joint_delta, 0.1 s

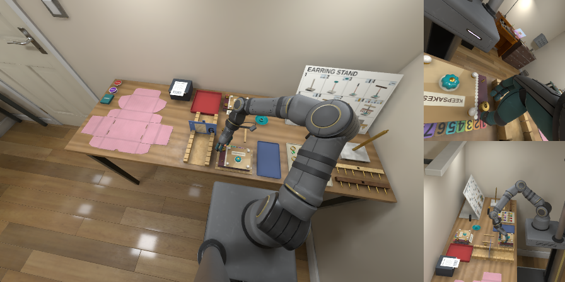R joints 26 52 53 104 -10 62 -116, 357 169 58, 0 0 -100, -81 59 1, 36, tips 13 15 104, 18 63 105, 3 64 105. Torso joints 552. Base. Head 9 60. Camera 6 170 708, 50 8 -86, 16 -99 0

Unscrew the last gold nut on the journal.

R499504496498499495501499t500500500i500500500m500500500 B500500500
